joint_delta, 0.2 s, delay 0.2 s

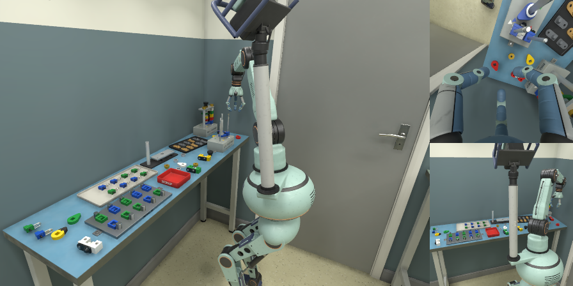R joints 54 20 85 8 71 -48, 305 -406 222, -1 1 -100, 99 -15 -1, 49, tips 0 -33 147, 28 16 147, -28 16 147. Torso joints 244. Base. Camera -302 1072 597, 42 -83 -36, -89 -46 3

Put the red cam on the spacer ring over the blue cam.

R536586456503454600501t500500500i500500500m500500500 B500500500
